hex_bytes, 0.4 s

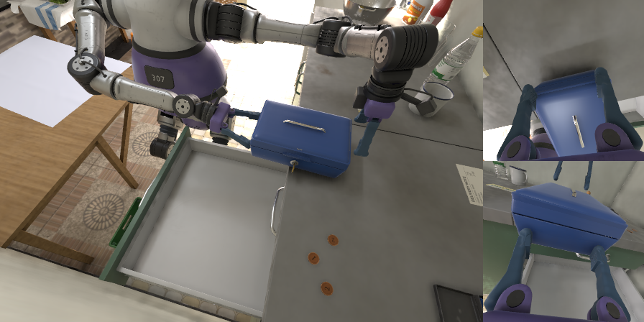R 50 474 441, 94 14 -30, -30 0 -95, 100. L 310 394 358, 13 99 -5, -30 -1 -95, 100. Camera 790, 3 82 57, 100 -3 0

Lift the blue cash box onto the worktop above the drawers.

80080080080080080000056D7F67217FDA867EE000
